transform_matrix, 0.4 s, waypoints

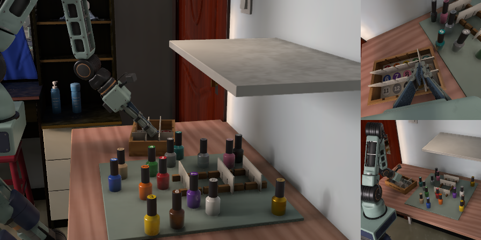R 486 82 73, 66 -12 -74, -18 -98 0, 2. Base. Camera 290 -1277 536, 20 93 -30, 98 -21 0
matrix: 0.726 -0.184 0.663 0.486 -0.137 -0.983 -0.123 0.082 0.674 -0.001 -0.739 0.073; gripper: 0.002
base: 0.000 0.000 0.000

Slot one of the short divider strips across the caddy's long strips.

matrix: 0.728 -0.175 0.662 0.487 -0.125 -0.984 -0.123 0.083 0.674 0.007 -0.739 0.073; gripper: 0.013
